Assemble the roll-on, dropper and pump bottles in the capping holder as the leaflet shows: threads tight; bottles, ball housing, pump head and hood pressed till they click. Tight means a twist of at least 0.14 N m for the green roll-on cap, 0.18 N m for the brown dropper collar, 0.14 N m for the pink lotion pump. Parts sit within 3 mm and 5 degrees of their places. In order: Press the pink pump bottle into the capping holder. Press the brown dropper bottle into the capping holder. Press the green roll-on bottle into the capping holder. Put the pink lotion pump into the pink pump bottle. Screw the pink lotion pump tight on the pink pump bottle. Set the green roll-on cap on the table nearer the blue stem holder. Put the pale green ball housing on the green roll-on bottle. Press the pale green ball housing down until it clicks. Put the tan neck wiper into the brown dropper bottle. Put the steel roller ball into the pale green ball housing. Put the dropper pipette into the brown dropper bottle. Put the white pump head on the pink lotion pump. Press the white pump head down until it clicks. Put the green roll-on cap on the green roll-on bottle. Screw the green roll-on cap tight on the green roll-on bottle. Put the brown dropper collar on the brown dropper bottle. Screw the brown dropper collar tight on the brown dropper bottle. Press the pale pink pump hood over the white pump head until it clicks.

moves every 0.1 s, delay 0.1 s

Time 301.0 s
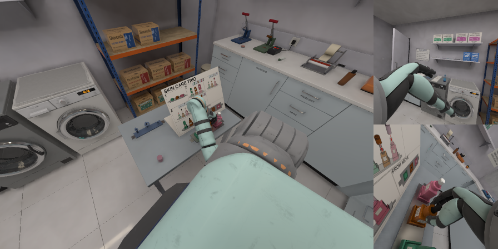C551 R534644370500600500596500529023t512521604i521558606m505556606e533625296 L372546194490546588591540489080t513510603i518411604m503411605e450572117 E451551

Rt500496500i499504499m500505499
Rm500505499
Ri500502500m500504500
Rm500501500
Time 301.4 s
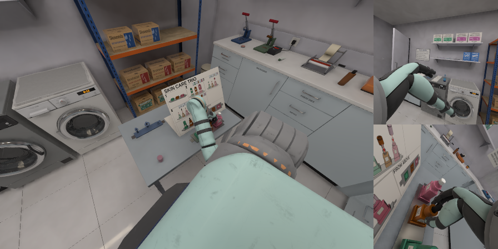C551 R534644370500600500596500529031t513518604i520561605m505561605e533625296 L372546194491546588591540489080t513510603i518411604m503411605e450572117 E451551

R501499500500493500500i500499500e516502499
R501499501500479500500i500499500
R502499501500466500500
R502499501500455500500e581485497
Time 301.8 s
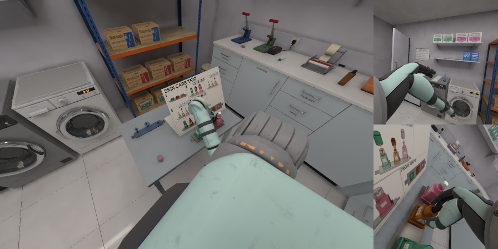C551 R535643370500600500588500548032t512517604i520561605m505562605e541625295 L372546194491546588591540489080t513510603i518411604m503411605e450572116 E451551

R501499500500448501500
R501500499499446501500
R500500499499447501500
R499499500499447501500e567440511
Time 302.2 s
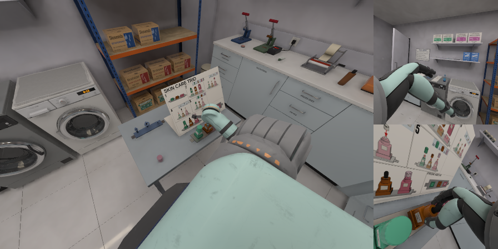C551 R535644370501600500530500595032t512517604i520561605m505562605e576613296 L372546194491546588591540489080t513510603i518411604m503411605e449572117 E451551

R499498501499446501500
R499499501499446501500
R499499501500448501500
R499498501500451502500
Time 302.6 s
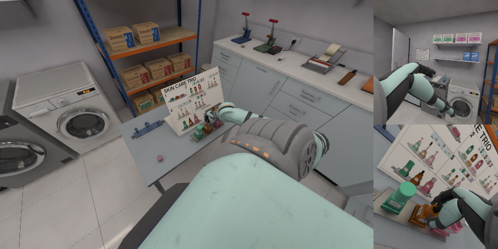C551 R535644369502600499452502588032t512517604i520561605m505562605e600587303 L372546194491546588591540489080t513510603i518411604m503411605e449572117 E451551

R499498501499455502500e499425549
R501498504500461501500e491452537
R501497506501466500500m500499500e493498512
R499497504501465500500
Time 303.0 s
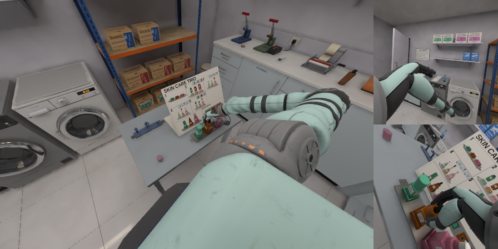C551 R535644369501600500409501542032t512517604i520561605m505562605e601561319 L372546194491546588591540489080t513510603i518411604m503411605e450572116 E451551

R498498500500458501500
R498498500499451501500
R498498501499448500500
R498498502500447500500
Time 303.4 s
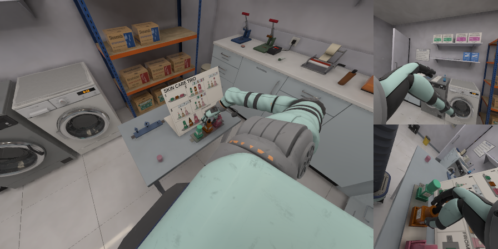C551 R535643370500600500403500477031t512517604i520561605m505561605e596571323 L372546194490546588591540489080t513510603i518411604m503411605e449572117 E451551

R498498502500447500500
R499499501500449499500t500502500i500497500m500498500
R500498501500458498500t500504500i500495500m500496500
R500498500500470499500t500504500i500495500m500496500
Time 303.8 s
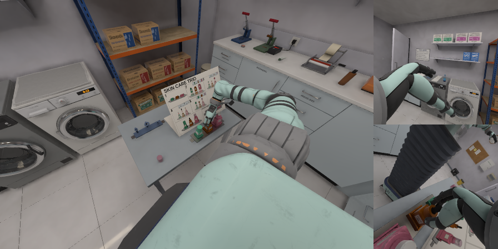C551 R535643370499600500446500416030t513518604i520560605m505560605e584575334 L372546194491546588591540489080t513510603i518411604m503411605e450572116 E451551

R500498500500484499500t500504500i500495500m500496500
Rt500504500i499500500m500496500
Rt500499500m500496500
Rt500499500i500498499m500501500
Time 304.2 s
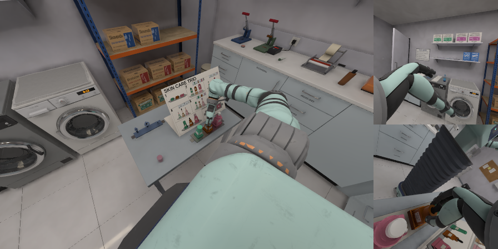C551 R534643370500600500465500406023t513521604i520557606m505556605e579576338 L372546194491546588591540489080t513510603i518411604m503411605e450572116 E451551

R500499500500502500500t501507499i500493499m500498499
R500500500500514500500t501514497i499491498m500495498
R500499500500527500500t501509498i499494499m500496499
R501499499500538500500t501510497i499494498m500496498
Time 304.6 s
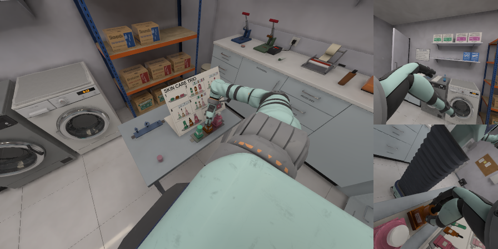C551 R535643370500600500451500413020t512522604i520556605m505555605e580576337 L372546194491546588591540489080t513510603i518411604m503411605e450572116 E451551

R500500499500545500500t502512497i499493498m500495498
R500499500500548500500t502514496i499492498
R500499500500549500500t503516495i499491498m499494498
R500499499500549500500t504518494i498490497m499493497
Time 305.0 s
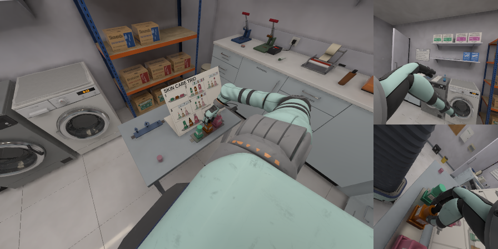C551 R534643370501600500407500462020t511523604i520555605m506555604e591573328 L372546194491546588591540489080t513510603i518411604m503411605e449572116 E451551

R500499499501548500500t504518494m499492497
R500499500501543500500m500492497e516473488
R500499500501538500500
R500500499500534500500e501468507
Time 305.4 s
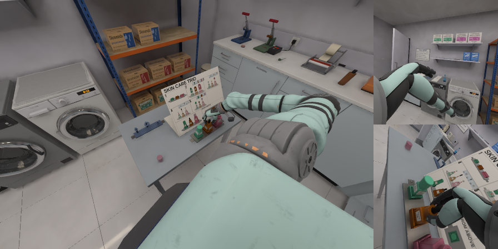C551 R535644370501600500404501529019t512524604i520556605m505555604e600566320 L372546194490546588591540489080t513510603i518411604m503411605e449572117 E451551

R498500498499531501500e506500491
R498499498500530501500
R500499499501531500500
R500499499501537500500
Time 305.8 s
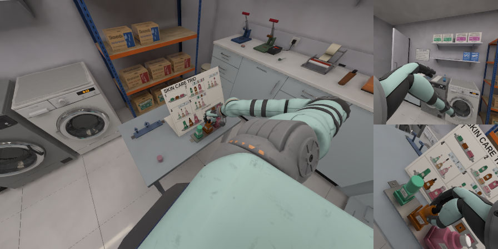C551 R535644369500600499428501569019t511523604i520555605m505555604e603565316 L372546194491546588591540489080t513510603i518411604m503411605e449572116 E451551

R499499499500544500500
R499499499500549500500
R499499499500550499500e465562480
R498499500500549499500t504517495i498488496
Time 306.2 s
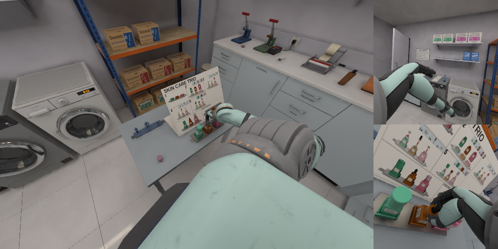C551 R535644370499600499486501599019t512524604i520556605m505555605e598590302 L372546194490546588591540489080t513510603i518411604m503411605e449572116 E451551

R498499500500549499500
R498499500500549499500
R498499500500548499500
R498498500500545499500
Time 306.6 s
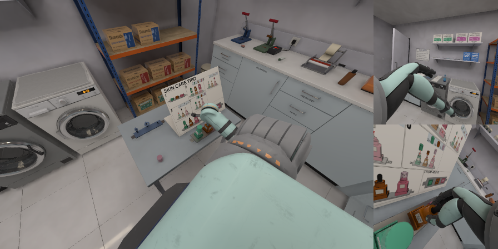C551 R535644370499600500556501583019t513523604i520555605m505554604e575614297 L372546194490546588591540489080t513510603i518411604m503411605e449572117 E451551

R498499500500541499500
R498499500499536499500
R498499500499529499500e448503506
R498499500500517499500
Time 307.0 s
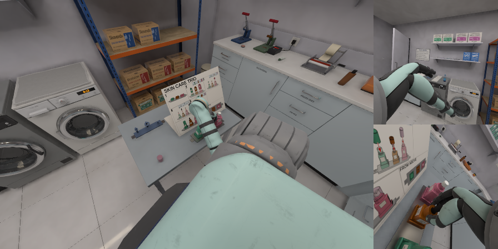C551 R535644370499600500592501538019t513523604i520555605m505554604e543624296 L372546194490546588591540489080t513510603i518411604m503411605e450572116 E451551

hold
hold
hold
Rt503514496i499491498m500494498
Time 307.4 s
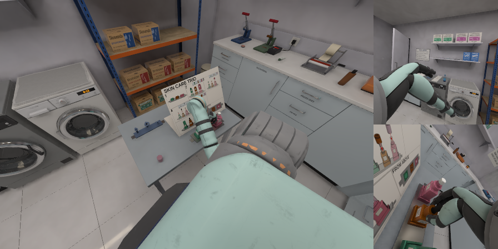C551 R535644370500600500596500529019t513523604i520555605m505555604e536625297 L372546194490546588591540489080t513510603i518411604m503411605e450572116 E451551

Rt501506499i499496499m500498499
Rt500499500i500501500m500501500
Rm500501500
Rt500498500i500501500m500501500
Rt500497500i500502500m500502500
Rt500496500i499503500m500503500
hold
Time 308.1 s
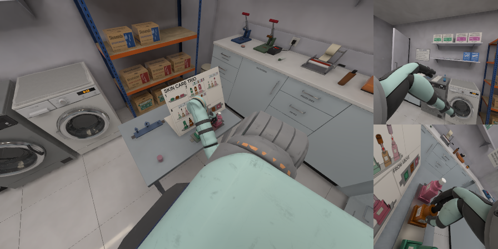C551 R534644370500600500596500529024t512521604i520558606m505558605e536625297 L372546194491546588591540489080t513510603i518411604m503411605e450572117 E451551

hold
hold
R501499500500499500500m500501500
R501499501500488500500
R501499501500474500500
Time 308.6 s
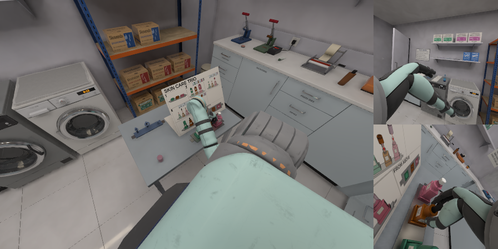C551 R534644370500600500595500530030t512518604i519561606m505560605e537625297 L372546194491546588591540489080t513510603i518411604m503411605e450572117 E451551

R501499501500464500500e566491498
R501499500500459500500t501502500i501497499m500498500
R501500499499462500500t501504500i501494500m500496500
R501499499499470501500m500496500e554473505
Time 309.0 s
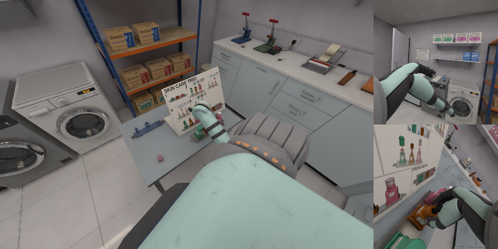C551 R535644370501600501570499571030t512518604i520560605m505560605e562621296 L372546194491546588591540489080t513510603i518411604m503411605e450572117 E451551

R500499500499483501500t500504500i500496500m500496500
R499499501499494501500t500503500i499501499m500495500
Rt500503500m501500500
R498499500t501507499i499494499m500497499
